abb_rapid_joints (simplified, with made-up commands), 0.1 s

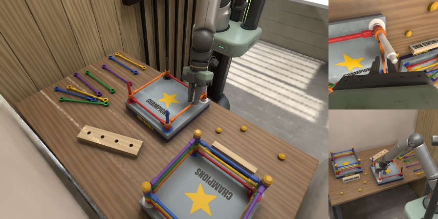R joints -23 35 1 112 0 7 30, 559 240 97, 39 19 -90, 6 97 23, 20. Torso joints 505. Base. Camera 1035 531 654, -49 -46 -74, -67 74 -2
MoveAbsJ [-23.3,35.5,1.5,112.2,0.3,6.8,29.9], v10, fine, tool0;
g_MoveTo 19.7;
Set_torso [504.5];
Set_base [0.0,0.0,0.0];

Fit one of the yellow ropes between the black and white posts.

MoveAbsJ [-23.3,32.2,1.5,112.0,0.5,10.3,29.8], v150, fine, tool0;
Set_base [0.0,0.2,0.0];
